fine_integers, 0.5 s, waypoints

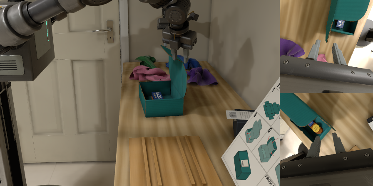R 667 -142 261, 14 47 -87, 84 -52 -15, 34. L 673 221 242, 1 -31 -95, -100 -7 1, 34. Base. Camera 483 -1281 538, 3 94 -34, 100 -3 -1
66660,-14226,26104,-24164,-12814,-4967,3362,67273,22084,24209,21246,-19825,3262,3376,0,0,0

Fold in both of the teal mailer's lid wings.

69535,-13655,24243,-19932,-20888,-3207,3362,67252,22132,24203,21289,-19802,3285,3376,10,0,-2
